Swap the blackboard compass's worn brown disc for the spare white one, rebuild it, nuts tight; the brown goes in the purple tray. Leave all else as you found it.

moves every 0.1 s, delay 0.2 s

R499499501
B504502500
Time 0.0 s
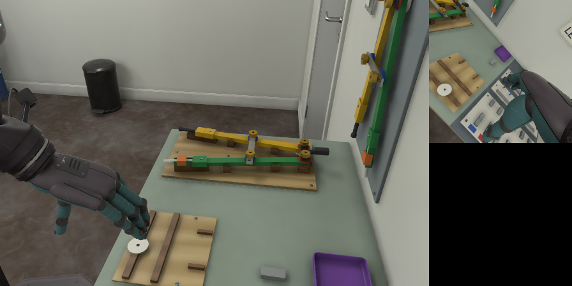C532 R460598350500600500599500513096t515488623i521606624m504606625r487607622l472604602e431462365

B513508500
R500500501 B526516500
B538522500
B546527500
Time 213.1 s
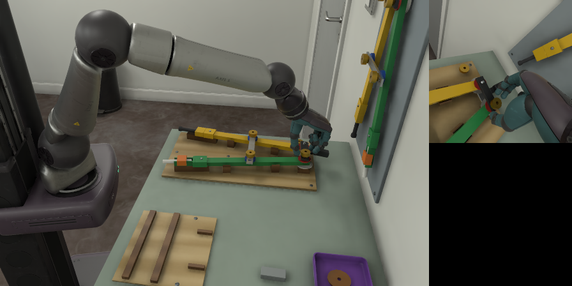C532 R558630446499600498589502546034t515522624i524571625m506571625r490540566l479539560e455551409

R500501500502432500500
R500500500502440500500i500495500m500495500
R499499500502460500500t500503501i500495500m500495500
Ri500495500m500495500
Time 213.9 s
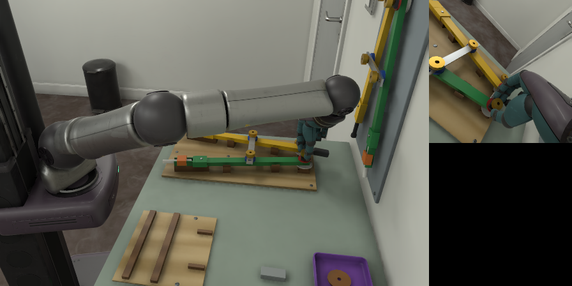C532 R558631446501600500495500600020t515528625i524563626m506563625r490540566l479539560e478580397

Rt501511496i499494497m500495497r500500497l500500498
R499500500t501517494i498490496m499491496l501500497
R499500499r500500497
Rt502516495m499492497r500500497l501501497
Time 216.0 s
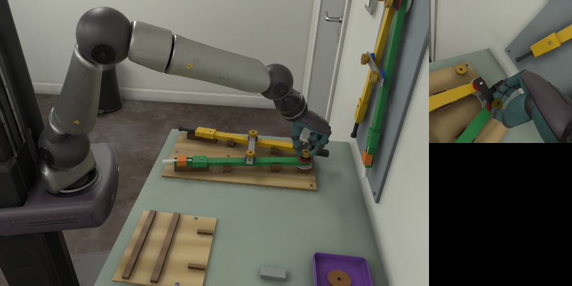C532 R559631446499600500597501524015t515531624i524562626m506561625r490543556l478542551e454548414

R499497500499550499500
R498498500500555499500e509503551
R498500501499561499500
R497501502499564499500
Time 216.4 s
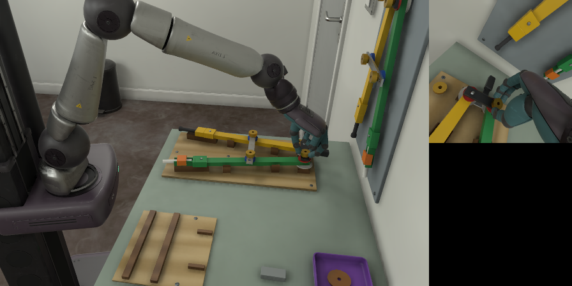C532 R558630446499600501592501462015t515531624i524561626m506561625r490543556l478542551e452543439

R497501503499566500500
R497502502499567500500t502514496i498490497m500493497
R498502501500565501500t501506499i499496499m500497499e547544526
R499502500500561501500t500499500i500501500m500501500
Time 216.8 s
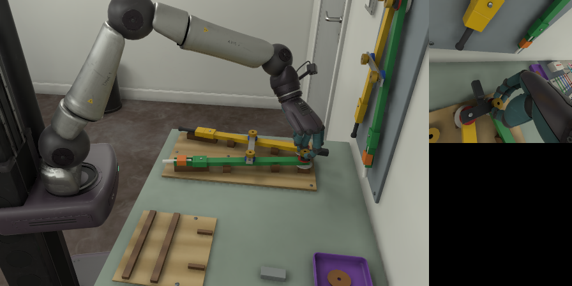C532 R558631447501600500540500408016t515531624i524561626m506561625r490543556l478542551e462551453

R498501501500531501500t500498500i500503500m500503500
R497501502500492501500t500496500i500504500m500504500
R496499501500457501500t500492500i500509500m500509500r500499502l500499501
R497498500501438501500t500494500i500509499m500509500r500498506l501498505
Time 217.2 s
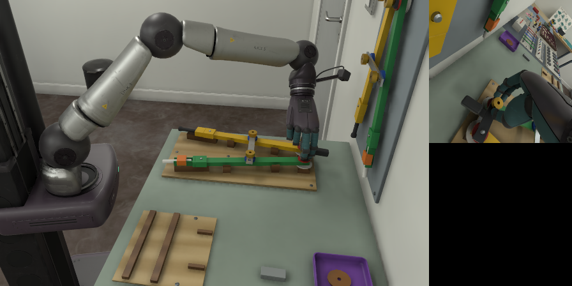C532 R558631447501600499499499400022t515528624i524565626m506565625r490543556l478542551e470560458

R499497498500430501500m500505500r500499504l501497505e457460464
R501497497500427500500i500501500r500497504l501498505
R501496496500430500500i500498500r500498504l500500503
R501496496500434499500l500500503
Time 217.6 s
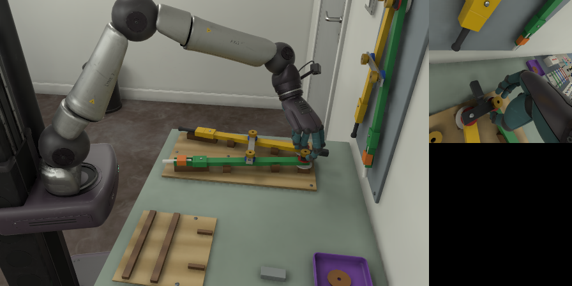C532 R558630447499600500568501427035t515523624i524574625m506572625r490541561l479539556e457546447

R501496497500440499500
R500496497501445499500r500501502
R500497497501447499500l501500501
R499498497501448499500e507521427
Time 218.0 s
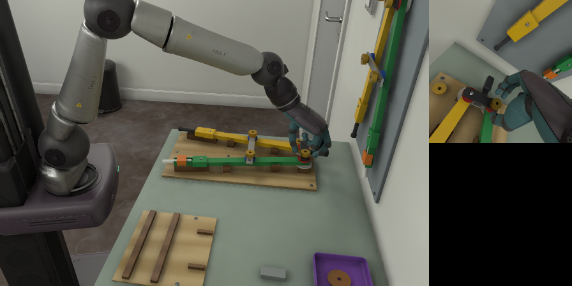C532 R559630446498600499599501484034t515522624i524571625m506572625r490539564l478539559e452543435

R499499497501446499500
R499501496502442499500
R499502496502436499500
R499503497503431499500t500501500m500499500
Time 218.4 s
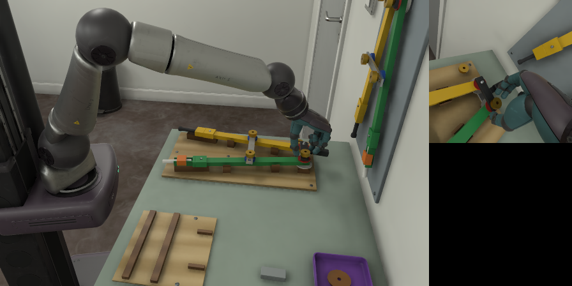C532 R558630446498600498590502544034t515522624i524571625m506572625r490540566l479539559e454548413

R499502499503430500500t500504500i500496500m500495500
R500500501502433500500
R500499501502448500500t500504500i500496500m500495500
R499499500502469500500t500504500i500496500m500495500
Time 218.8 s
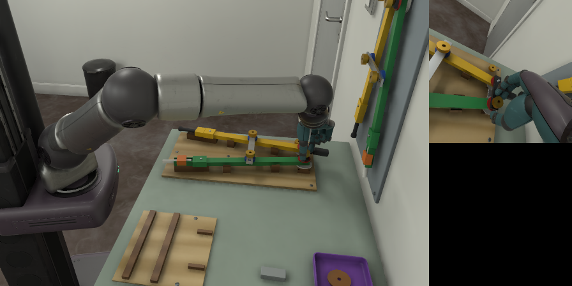C532 R558631446500600499532501595030t515524624i524569625m506569625r490540566l479539559e467568395

Rt500504500i500496500m500495500
Rt500504500i500496500m500495500
R499500500t500504500i500495500m501500500
Rt500501500i500495500m500501500
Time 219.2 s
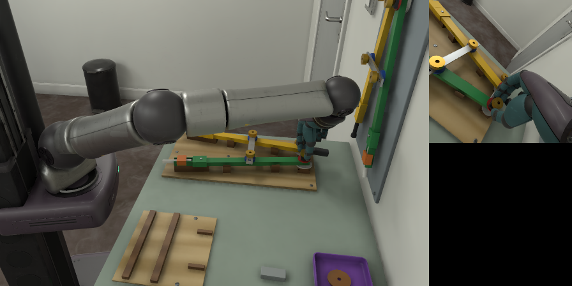C532 R558631446500600500495500600019t515529624i524564625m506563626r490540566l479539559e478580398

R499500500500504500500t500504499i499498500m500497499
R499501499499521500500t501510497i499496498m500493497r500501498l500500498
R498502498499539500500t501509497i499497498m500494498r500500497e467471483
R498500497500554500500t501510497i499496498l501500497
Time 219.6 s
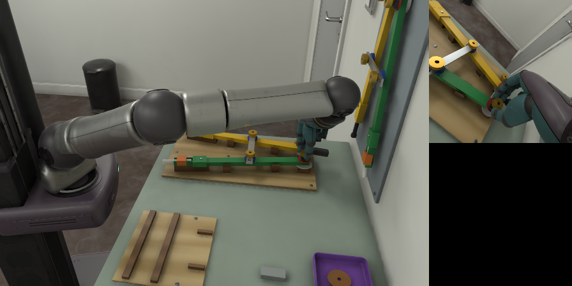C532 R558631446500600500498500600018t515530624i524563626m506563625r490540566l479539559e478580398

R499498497500561500500t501511497i499494498m499494498r500500497
R499496498500563499500t502512496i499493498m499493497r500500497l501500498
R500495499500561499500t502514496i499492498m500492497l500500498
R500495500500556499500r500500497l500500498
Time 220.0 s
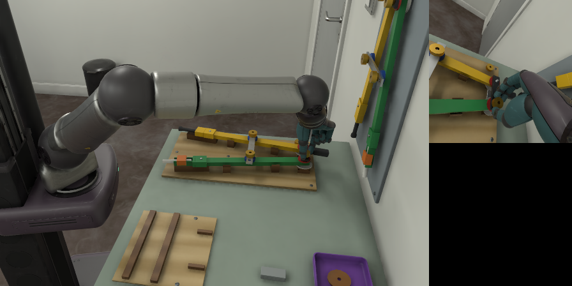C532 R558631446499600499556501583016t515532624i524563625m506563625r490540562l479539556e465567394

R500495500500551499500m500492497l500500498
R500495500500546498500r500501497l500501498
R500496500500544498500
R500496500500545499500
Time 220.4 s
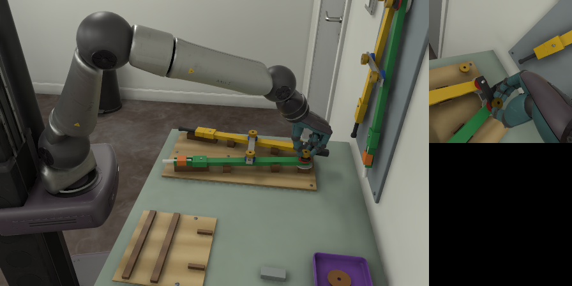C532 R559631446498600500597502525016t515532624i524563625m506562625r490540559l479540553e453547417

R500496500500547499500t502515495r499501499l500501498
R499497501499552499500e505499554
R498499501499557499500
R497500502499562500500r500501499
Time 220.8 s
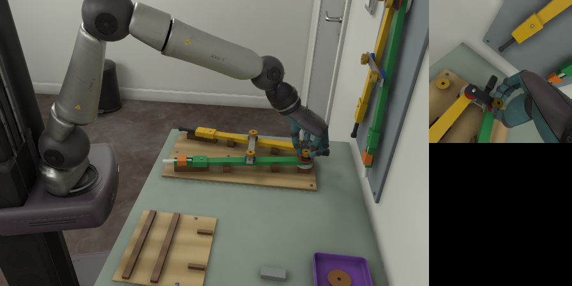C532 R559630446499600501596501471016t515532624i524563625m506562625r490541557l478541551e451543437

R497501502499565500500
R498501502499567500500
R498502501499567500500t501510497i499494498m500494498
R499502500499564501500t500503499i500498499m500498499
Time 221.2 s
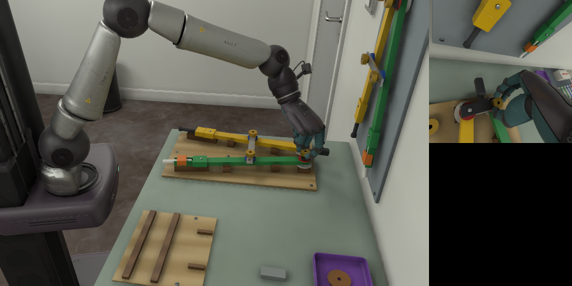C532 R558631447500600501559501419016t515532624i524563625m506562625r490542556l478541551e456546448

R498502500499552501500t500499500i500501500m500501500
R498501501500515501500t500497500i500504500m500504500e515514502
R497499501500477501500t500495500i500506500m500506500r500500501l500500501
R497497500501447501500t501492500i499508500m500509499r500499502l501498503
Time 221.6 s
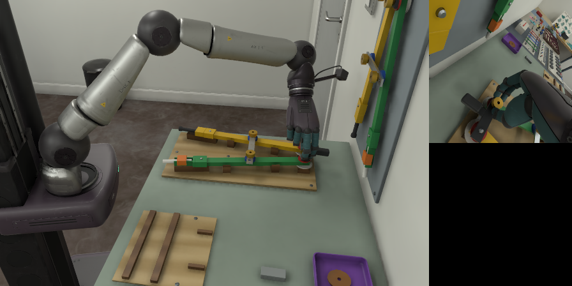C532 R559631447501600499494499400019t514530624i525564625m506564626r490542556l478541551e470560459

R497497499500434501500t500494500m500506500r500498506l500498505
R499497498500428500500i499502500m500503500r500499504l500499503
R501497497500428500500l500500502
R502496496500432499500i500499500m500499500r500500502l501500502
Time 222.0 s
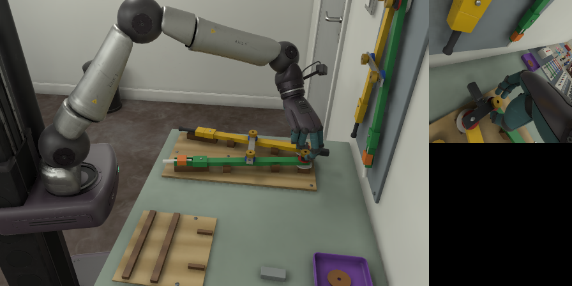C532 R558630447499600500559501419034t515523624i524572625m506572625r490540561l478539555e458548451

R501496496500437499500
R500496497500442499500r500500502e491497441
R500497497500446499500r500500502l500500502
R500497497501448499500r500500502
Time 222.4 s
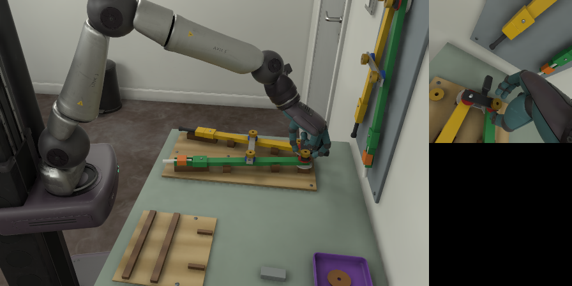C532 R558630447498600500597501474034t515522624i524571625m506571625r490541563l479539557e452543439

R500498496502448499500r500500502l500500502
R499500496502444499500r500500502
R498502496502439499500
R498503497502434499500
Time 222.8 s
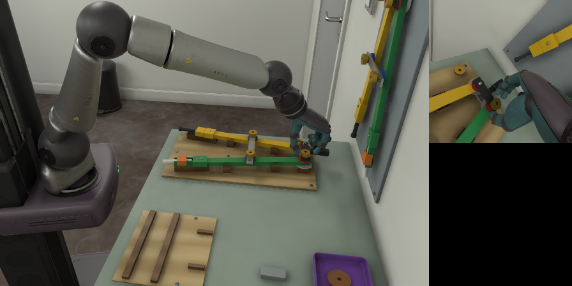C532 R558630446499600498590502543034t515522624i524571625m506571625r490541565l478539559e455549411

R498503499502431500500t500504500i500496500m500495500
R500502500502431500500
R500500501502437500500i500495500m500495500
R500500500502456500500t500503500i500495500m500495500
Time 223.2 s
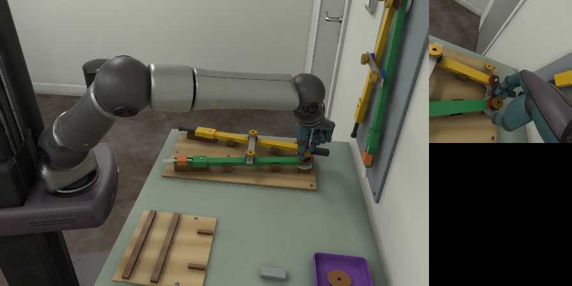C532 R558631446500600498543502590030t515524624i524569625m506569625r490541566l479539559e464564396

Ri500495500m500495500
R498500499501492501500t500503501i500495500m500495500
Rt500503501i500499500m500499500
Rt500504500i500501500m500501500
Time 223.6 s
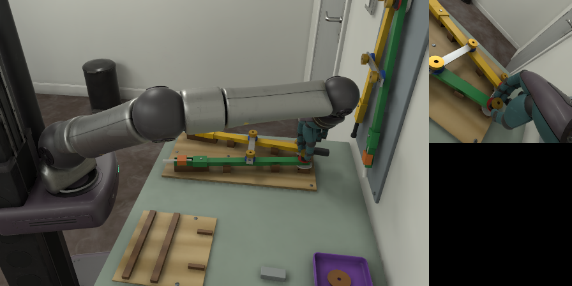C532 R559631446501600500496500600021t515528624i524564625m506563625r490541566l479539559e477579398

Rt500503499i500498499m500498499
R499500499500510500500t501508498i499494499m500494498r500500498l500500499
R498501499500528500500t501514496i499491498m499490497r500500497l501500497e476481484
R498500498499546500500t502517495i499491498m499490497
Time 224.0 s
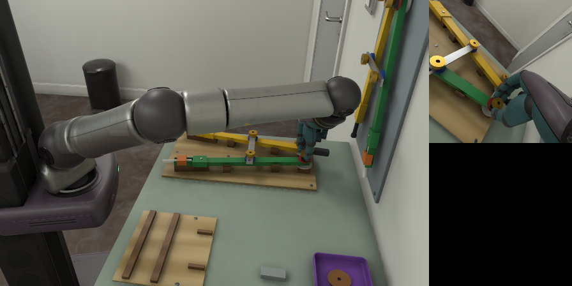C532 R558631446500600500496500600018t515530624i524563625m506563625r490541566l479539559e478579399

R498499497500558500500i499491497m499490496r500500497
R499498497500563500500r500500497l501500498
R499496498500563499500l500500498
R500495499500559499500i498490497r500500497l500500498
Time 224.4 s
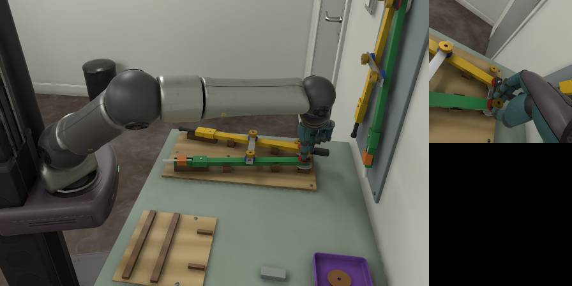C532 R558631446499600500546501589015t514531624i524562626m506561626r490540562l479539556e467569395

R500495500500554499500l500500498
R500495500500549499500r500501497l500501498
R500495500499546499500
R500496500499545499500
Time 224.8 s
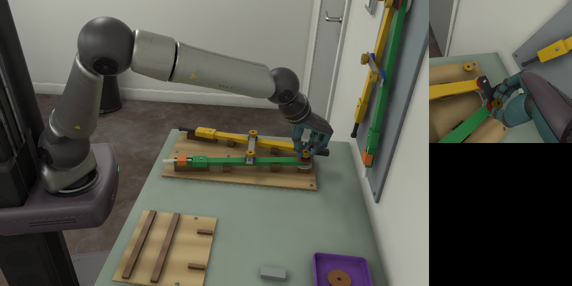C532 R559631446498600500592502539015t515531624i524562626m506561625r490540559l479539554e455551409

R500496500499545499500r499501498l500501498
R499496500500549498500e500496555
R498498501500554499500e507503551
R498499502499559499500r500501499l500501499
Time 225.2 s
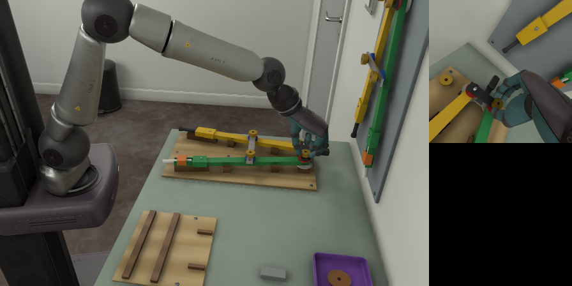C532 R559631446499600500599502487015t515531624i524561626m506560625r490542557l478541552e452543430

R497501503499563500500
R497501503498566500500
R497502502499567500500
R498502501499565500500t501508498i499495499m500496499
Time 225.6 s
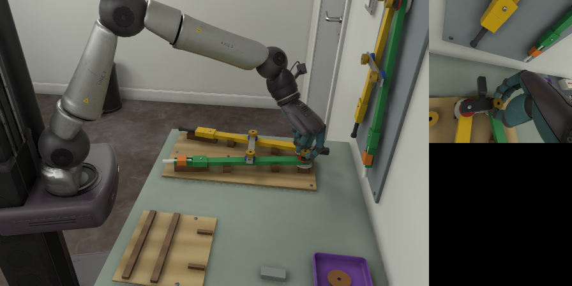C532 R558631447500600501568501427015t515531624i524561626m506560625r490542556l478542550e455545447

R499502500500562501500t499500500i500499500m500499500
R498501501500539501500t500498500i500502500m500502500
R498501502500500502500t500496500i500504500m500504500e503502498
R497499502500463501500t501491500i500510499m500509499r500499502l500499502e474472487
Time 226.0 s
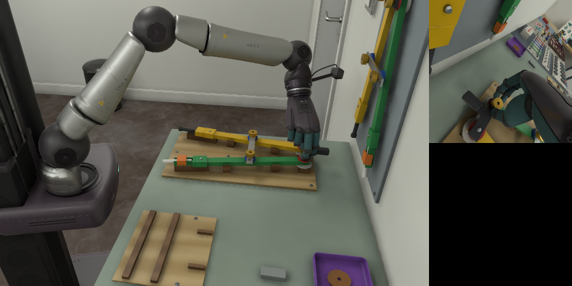C532 R559631447501600500500500400018t514530625i524562626m506562626r490543556l478542550e468558459

R497498501501440501500t501493500i499510499m500509499r500498506l501497503
R498497499500430501500t500496500i499507499r500499505l501498504
R500497497500427501500i499501500m501502500r500499503l501499506
R501496496500429500500m501499500r500500502
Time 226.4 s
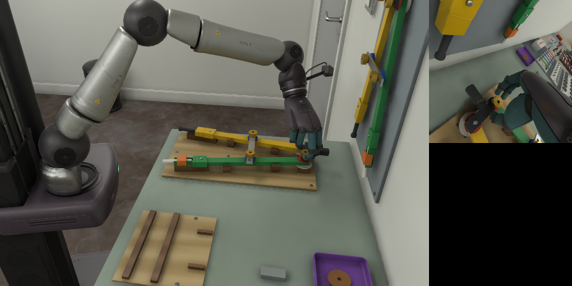C532 R558631447500600500538500407035t515522625i524572625m506571625r490541559l478540553e464553456

R501496496500434499500i500498500r500500502l500500504
R500496497501439499500r500500502
R500497497501444499500r500500502e494500439
R500498497501447499500r500500502
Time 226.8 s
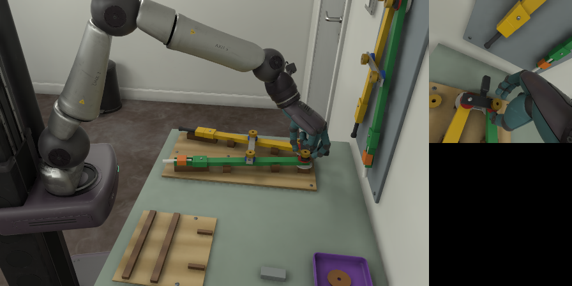C532 R559630447498600500596502472035t515522625i524572625m507571625r490541563l478539559e452543438

R499498497501448499500r500500502
R499499497501446499500r500500502
R499500496501442499500
R498502496502437499500e529555426
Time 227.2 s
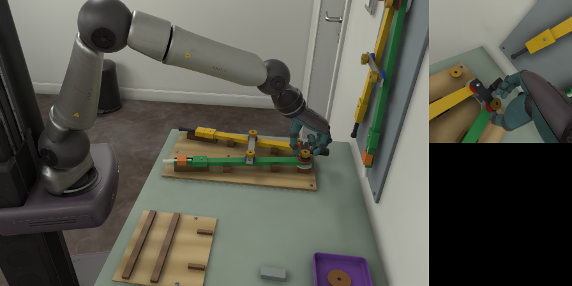C532 R558630446498600498594502533035t515522625i524572625m507571625r490541565l478540559e454547416

R498503498503432499500
R499503499503430499500t500505500i500496500m500495500
R500501500502431499500
R500500501502443500500t500505500m500495500
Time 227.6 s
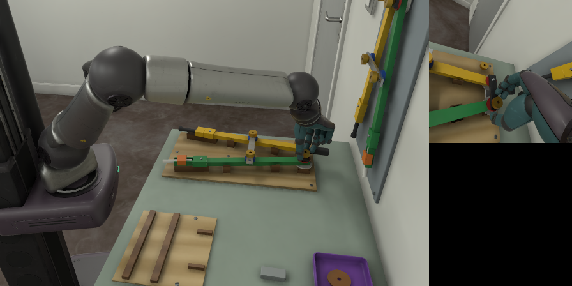C532 R558631446499600498554502584034t515522625i524572625m507571625r490541566l478540559e461560399

R499499500502465500500t500505500i500496500m500495500
Rt500505500m500495500
R498499499500495500500t500505500i500496500m500495500
Rt500505500i500496500m499500500
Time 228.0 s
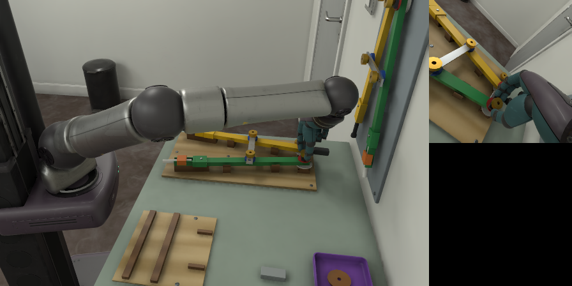C532 R559631446500600500497500600020t515529625i524566625m507564625r490541566l478540559e477579398

Rt500500499
R499500500500502500500t500502499i500501500m500499499
R499501499500517500500t501508497i500498499m500495498r500500499
R498501498500535500500t502514497i499495499m500493498r500500497l500500498
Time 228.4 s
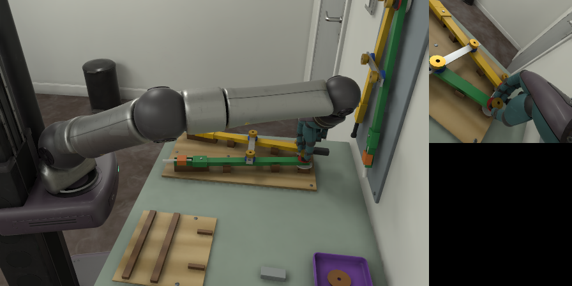C532 R559631446500600500495500600019t515530625i524564625m506564625r490541566l478540559e478579399

R498500497500552500500t502514496l501500497
R498498498500560500500t502514496i499494498m500492497r500500497
R499497499500563499500t502515495i499492497m500491496r500500497l501501498
R500495500500561499500t502516495i499491497m500490496l501500498
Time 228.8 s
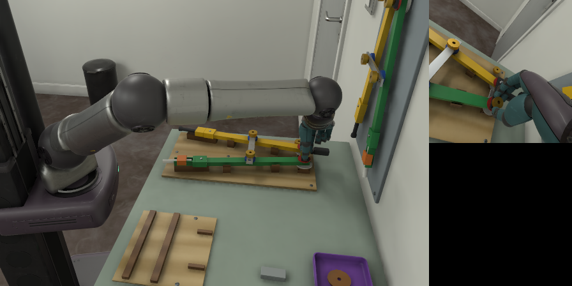C532 R559631446499600499536501593016t515533624i524564626m506563625r490541563l479540557e470571395

R500495500500557499500r500500497l500500498
R500495501500552499500l500500498
R500495501500547498500r500501497l500500498
R500495501500545498500
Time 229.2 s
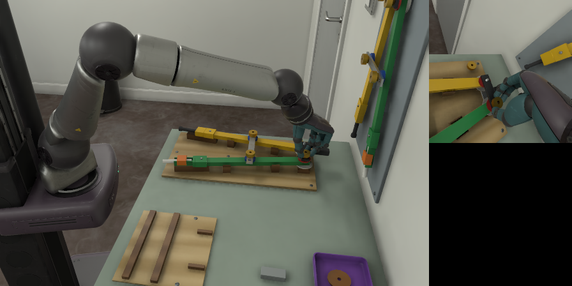C532 R558631446498600499588502547015t515532624i524563625m507562625r490540560l479540554e456552407

R500496501500545499500r500501498l500501498
R500496500500547499500e498493557
R499497501499551499500r499501498e504499554
R499499502499556499500
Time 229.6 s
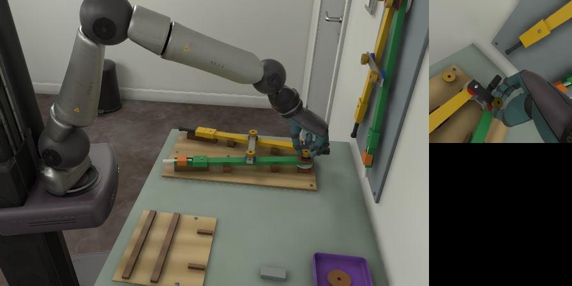C532 R559631446499600501599502488015t515532624i524563625m507562625r490541557l479541552e451543433

R498500503499561499500
R498501503499565499500
R498501502498566500500
R498501502498566501500t502514496i499494498m499493497r500501500l500501500
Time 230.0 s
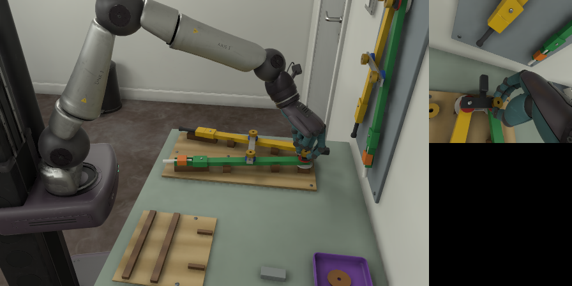C532 R558631447500600501569501428015t515532624i524563625m507562625r490542556l478541551e456546450

R499501501499564501500t501505499i499498499m500497499
R499501500499557501500t500499500i500501500m500501500r500499500l500499500
R498500501500523501500t500497500i500503500m500503500r500499500l500499500
R497499501500484501500t500496500i500505500m500504500e489489494
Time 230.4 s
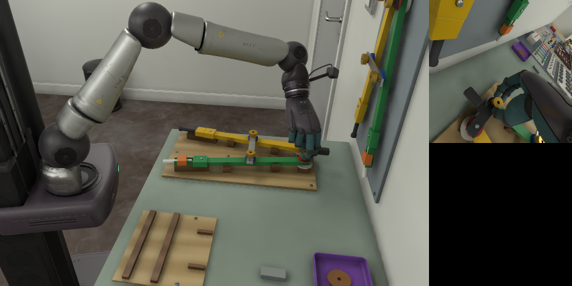C532 R559631447501600500509500400017t514531624i524564625m506563625r490543556l478542551e466556459

R496498501500452501500t501491499i500508500m500508499r500499502l501499503
R497497500500436501500t501493500m500507500r500499506
R499497499500429501500i500502500m500504500l501498504
R501497497500428500500l501499505
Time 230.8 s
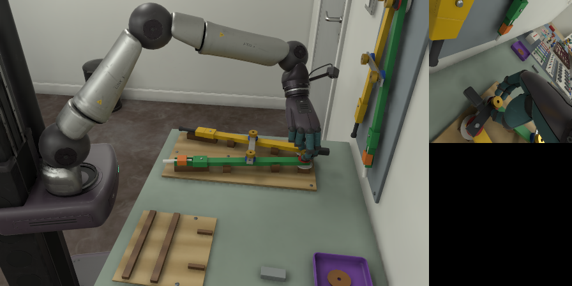C532 R558631447500600500527500404030t515525624i524570625m506569625r490541558l478540553e466556459

R501496496500431500500r500500502
R501496496500436499500r500500502
R501496497501442499500r500500502l500500502e490494442
R500497497501446499500r500500502e498502436
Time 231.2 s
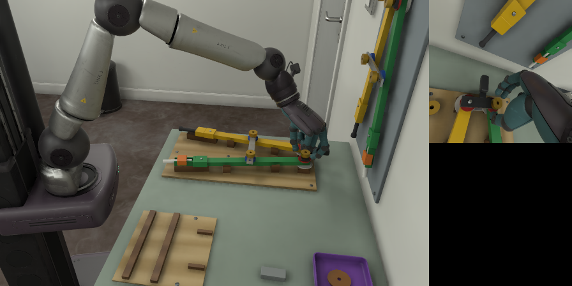C532 R558630447498600500593501463034t515522624i524571625m506572625r490540563l479539558e452543442

R500497497501448499500r500500502
R499498497501448499500
R499500497502445499500
R499502496502440500500
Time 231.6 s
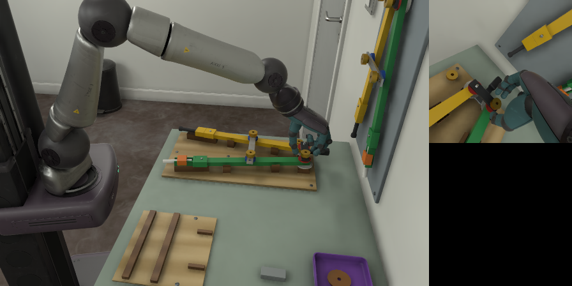C532 R558630446499600498597502524034t515522624i524571625m506572625r490540566l478539560e452545420

R499503497502435500500
R499503498502430500500t500504500i500498500m500497500
R499502499503431500500t500505500i500496500m500495500
R500501501502434500500t500505500m500496500
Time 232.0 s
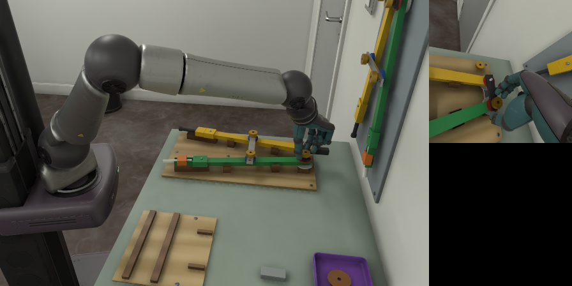C532 R558631446499600498564502577034t515522624i524571625m506570625r490540566l479539560e459556402

R500500501502452501500t500504500i500496500m500495500
Rt500504500i500496500m500495500
R498500499501490501500t500504500m500496500
Rt500499500i500496500m500495500
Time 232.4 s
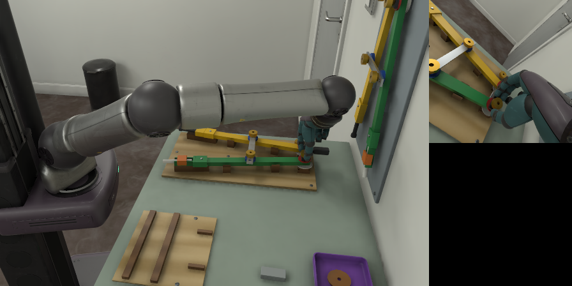C532 R559631446500600499500501600023t515528624i524566625m506565625r490540566l479539560e475576399

Ri500496500m499500500
Rm500500499
Rt500501500i499500500m500499500
R499500499500507500500t500508498i499498499m500496499r500500499l500500499
R498501498500525500500t501513497i499495499m500493498r500500497l501500497e479484485
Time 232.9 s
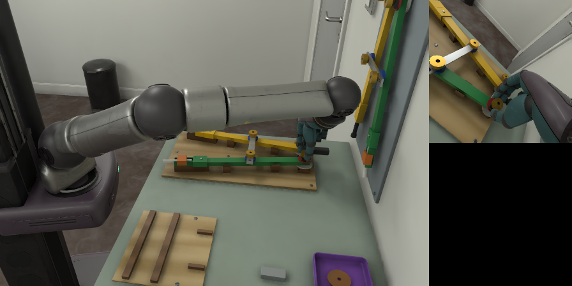C532 R559631446500600500495500600020t515527624i524562625m506563625r490540566l479539560e478578400

R498500497500543500500t501513497
R498499497500556500500i499494498m500493497r500500497l501501497
R499498498500562500500t502513496i499493497m500491496r500500497l501501497
R499496499500563499500t502514496i498492497m499490496
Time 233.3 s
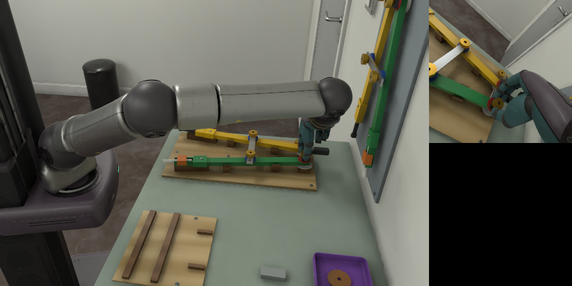C532 R559632446500600500518500598016t515531624i524562625m506562625r490540563l479539557e472573396

R499495499500560499500t502515495r500500497l500500498
R500495500500555499500l500500498
R500495500500550499500r500501497l500500498
R500495500500547499500
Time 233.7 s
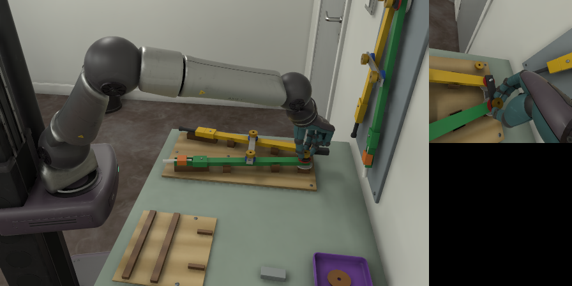C532 R558631446499600500578501562016t515531624i524562625m506562625r490540560l479540554e458555404

R500496500499545499500r500501498l500501498
R500496500499545499500
R500496500499548499500
R499497500499553499500r499501499l500501499
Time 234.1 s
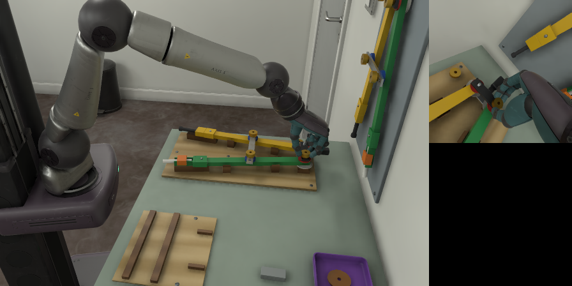C532 R559631446498600500600502503016t515531624i523562625m506561625r490541557l479540552e452543431

R498499501499558499500e513509550
R497500502499562499500
R497501502499565499500
R497502502499567500500
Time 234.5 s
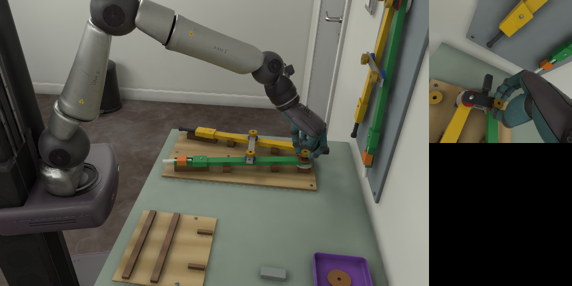C532 R558631447499600501588501452016t515531624i523562625m506562625r490542556l478541551e453544445

R498502502499566500500t501509498i500495499m500494498r500501500
R498502501500563501500t500501500i500499500m500499500r500501500
R498502501500546501500t500498500i500502500m500502500r500499500
R497501501500508502500t500496500i499504500m500503500r500499500
